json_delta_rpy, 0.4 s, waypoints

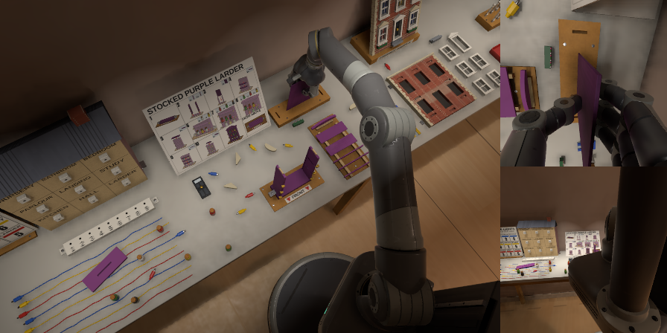R 589 -564 133, 12 -6 -99, 89 -44 13, 0, tips 0 -12 175, 30 8 178, 0 8 177, -30 8 178. Base. Camera 325 228 1300, 21 -33 -92, -84 -54 0

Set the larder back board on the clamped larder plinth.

{"arm": {"position": {"x": -0.4, "y": 0.5, "z": 12.2}, "thumb": {"thumb_x": 0.0, "thumb_y": 27.1, "thumb_z": -15.1}, "index": {"index_x": 0.0, "index_y": -15.9, "index_z": -7.0}, "middle": {"middle_x": 0.0, "middle_y": -12.8, "middle_z": -5.9}, "ring": {"ring_x": 0.0, "ring_y": -16.8, "ring_z": -7.8}}, "base": {"forward": 0.1, "left": 0.0, "turn_left": 0.0}}
